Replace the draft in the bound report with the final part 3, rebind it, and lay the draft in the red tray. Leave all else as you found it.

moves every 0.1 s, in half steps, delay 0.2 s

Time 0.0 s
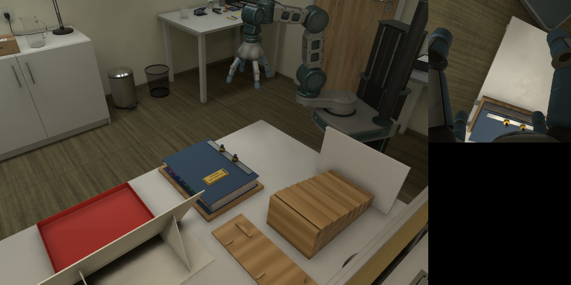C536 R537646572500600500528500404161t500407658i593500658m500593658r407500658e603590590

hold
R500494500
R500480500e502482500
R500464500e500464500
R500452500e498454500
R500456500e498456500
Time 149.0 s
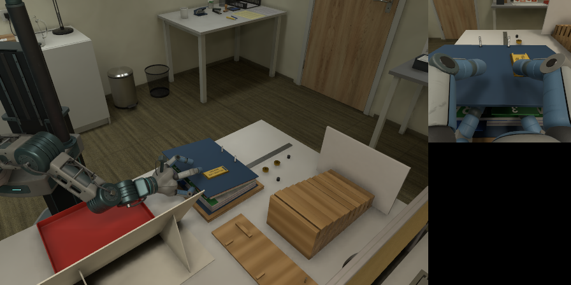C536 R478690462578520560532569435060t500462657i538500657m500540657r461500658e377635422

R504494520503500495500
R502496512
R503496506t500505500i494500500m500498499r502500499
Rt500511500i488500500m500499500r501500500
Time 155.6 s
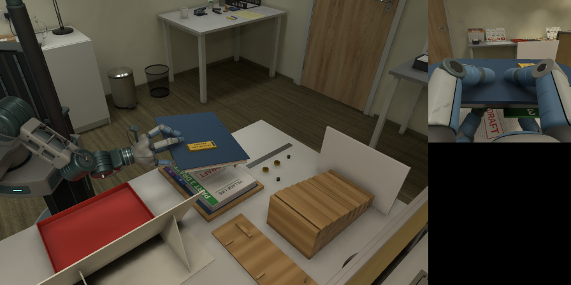C536 R469653460592496539531571437033t500478653i521500654m500530654r471500654e360610428

Rm503461476
Rm503461476
Ri462500467m503461476
Rm503461476 B498500499
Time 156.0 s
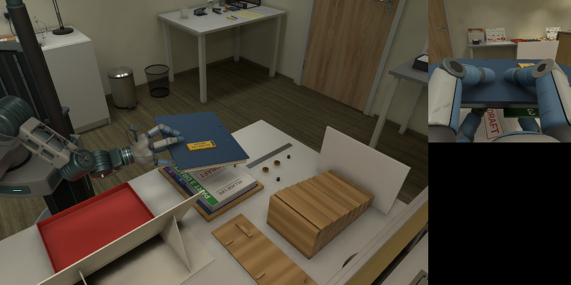C536 R469653460592496539531571437033t500478653i521500654m500530654r471500654e359610428

Rm503461476 B490500495
Rm503461476r539500477 B478500488
Rm503461476 B471500485
Rm503461476 B476500488
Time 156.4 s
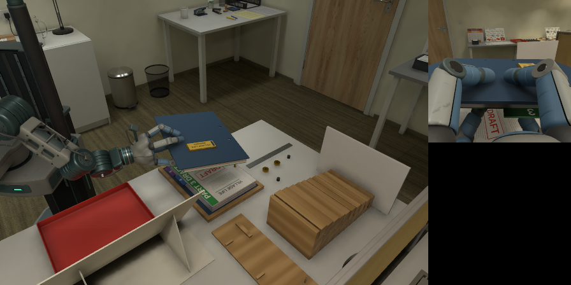C536 R469653462592495538530571436033t500478653i521500654m500530654r471500654e359610432

Rm503461477
Rm504461476r538500477 B498500499
Ri461500466m504461476
Rm504461476 B498500499
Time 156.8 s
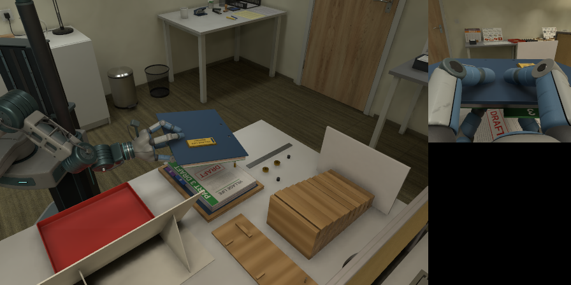C536 R469653465593496536528571435033t500478653i521500654m500530654r471500654e358610437

R499492506m504461476 B497500499
Rm504461476 B497500499
Rm504461476 B497500498
Rm504461476 B496500498
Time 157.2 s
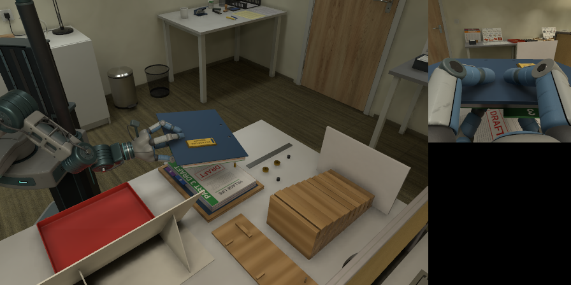C536 R469653465593496536528571435033t500478653i521500654m500530654r471500654e358610438

Rm504461476 B495500497
Rm504461476 B495500497
Rt501519489m504461477 B494500497
Rt501519489m504461477r538500478 B493500497
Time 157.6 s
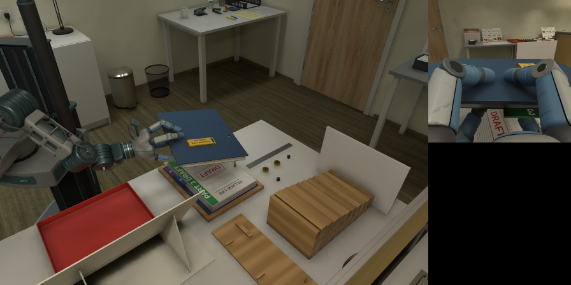C536 R469653466594496535528571435033t500478653i521500654m500530654r471500654e358610439

Rt501519489m504461477 B493500496
Rt501519489m504461477 B493500496
Rt501519489m504461477 B492500496
Rt501519489i461500465m504461477 B492500496
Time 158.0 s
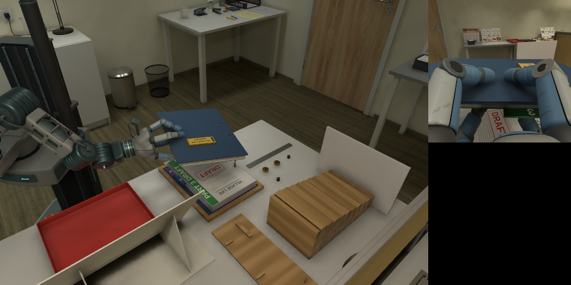C536 R469653467594496534527571435033t500478653i521500654m500530654r471500654e358610441

Rt501519489m504461477 B491500495
Rt501519489m504461477 B491500495
Rm504461476 B491500495
Rt501519489i461500466m504461477 B490500495
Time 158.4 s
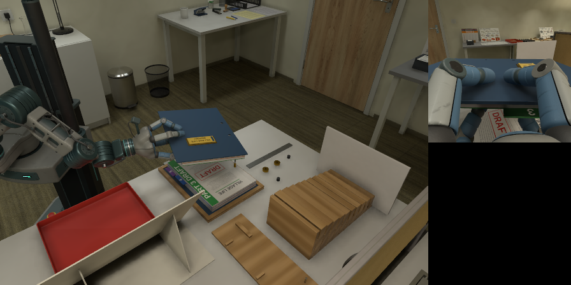C536 R469653469594496533526571435033t500478653i521500653m500530654r471500654e358610444

Ri461500465m504461476 B490500495
Rm504461476r537500478 B490500495
Rm504461476 B490500495
Rm504461476 B489500494
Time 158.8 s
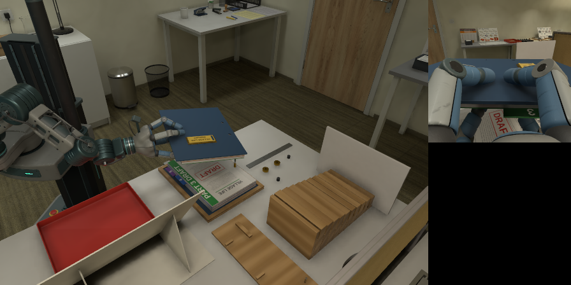C536 R469653471595496532525571434033t500478653i521500653m500530654r471500654e357610448

Rt501519489m504461477 B489500494
Rm504461477 B489500495
Rt501519489m504461477 B489500495
Rt501519489m504461477 B489500494
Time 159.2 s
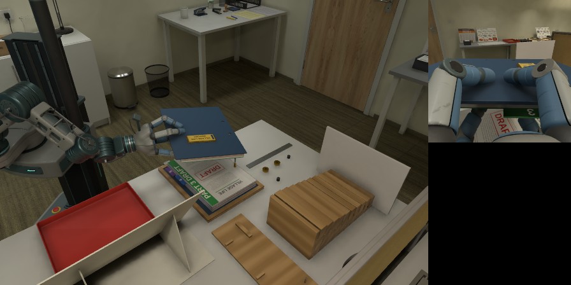C536 R469653473595496530524571434033t500478653i521500653m500530654r471500654e357610452

Rt501519489m504461477 B489500494
Rt501519489m504461477r537500479 B489500494
Rt501519489m504461477 B489500495
Rt501519489m504461477 B489500495
